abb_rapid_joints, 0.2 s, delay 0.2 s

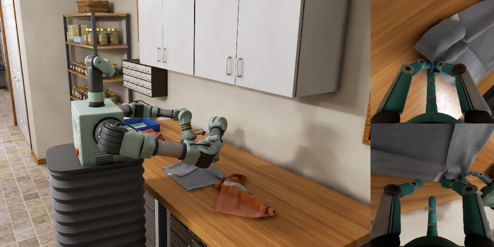R joints 73 10 -67 71 -129 87 121, 609 77 98, 14 49 -86, 0 87 49, 43, tips 0 -30 147, 25 15 147, -25 15 147. L joints 75 46 -82 72 -103 84 -85, 589 272 33, 6 -41 -91, 13 -90 41, 6, tips 0 10 146, 8 -5 146, -10 -9 146. Torso joints 480. Base. Camera -193 -1433 765, 38 88 -28, 92 -39 1
T_ROB_R: MoveAbsJ [72.5,9.5,-66.8,71.1,-129.2,87.3,121.3], vmax, fine, tool0;
T_ROB_R: g_MoveTo 43.4;
T_ROB_R: Set_thumb [0.0,-30.1,146.6];
T_ROB_R: Set_index [25.5,14.9,146.5];
T_ROB_R: Set_middle [-25.5,14.8,146.7];
T_ROB_L: MoveAbsJ [74.7,45.8,-81.8,71.5,-102.6,84.3,-85.3], vmax, fine, tool0;
T_ROB_L: g_MoveTo 6.1;
T_ROB_L: Set_thumb [0.0,10.3,146.4];
T_ROB_L: Set_index [8.1,-4.7,146.5];
T_ROB_L: Set_middle [-9.8,-9.4,146.3];
Set_torso [479.6];
Set_base [0.0,0.0,0.0];

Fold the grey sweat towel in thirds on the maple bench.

T_ROB_R: MoveAbsJ [68.9,-3.2,-63.9,52.0,-128.0,76.9,117.3], vmax, fine, tool0;
T_ROB_R: g_MoveTo 43.8;
T_ROB_R: Set_thumb [0.0,-30.3,146.4];
T_ROB_R: Set_index [25.8,15.1,146.6];
T_ROB_R: Set_middle [-25.7,15.0,146.8];
T_ROB_L: g_MoveTo 17.4;
T_ROB_L: Set_thumb [0.0,-11.6,133.0];
T_ROB_L: Set_index [-18.1,10.5,125.6];
T_ROB_L: Set_middle [15.3,8.8,126.5];
Set_base [0.1,-0.2,0.0];
